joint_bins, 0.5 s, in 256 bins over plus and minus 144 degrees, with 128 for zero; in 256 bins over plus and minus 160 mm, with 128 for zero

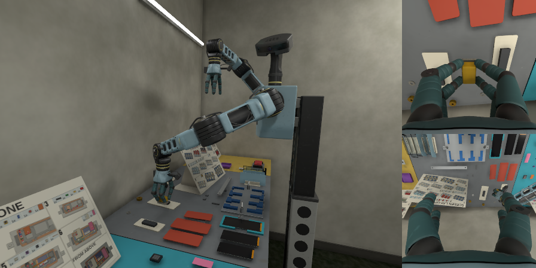R joints 140 10 -95 84 138 -99 -15, 347 30 573, 0 0 -100, 0 100 0, 112, tips 19 -66 131, 19 66 131, -19 66 131, -19 -66 131. L joints 62 47 -87 78 75 -69 -64, 502 286 86, -1 0 -100, 13 99 0, 17, tips 18 16 130, 19 -17 130, -19 -17 130, -19 17 130. Torso joints 833. Base. Camera 58 1126 521, 30 -94 -15, -95 -31 2

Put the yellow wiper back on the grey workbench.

128 128 128 128 128 128 128 255 128 128 128 128 128 128 128 128 128 128 128 128 125 117 130 107 129 132 126 5 128 128 128 128 128 128 128 128 128 128 128 128 128 128 128 128
